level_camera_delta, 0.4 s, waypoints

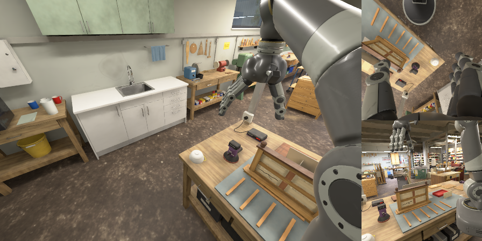R 236 228 404, 0 100 0, -96 0 28, 152, tips 0 -92 176, 30 90 178, 0 90 178, -30 90 178. Base. Head 16 34. Camera 874, 0 56 83, 100 0 0

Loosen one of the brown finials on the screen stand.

R501500500 B500500358
